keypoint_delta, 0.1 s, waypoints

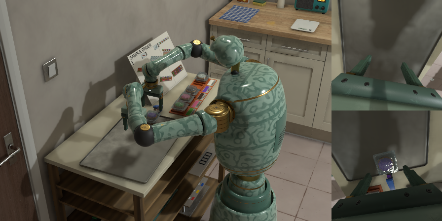R -82 1188 1965, 0 100 1, -92 0 40, 88. L -157 1185 1745, -1 100 1, 91 1 -40, 84. Base. Camera 1275, 0 53 85, 100 1 0

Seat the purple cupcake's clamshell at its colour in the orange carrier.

R501500502495500499503500496 L499500501 B500500500
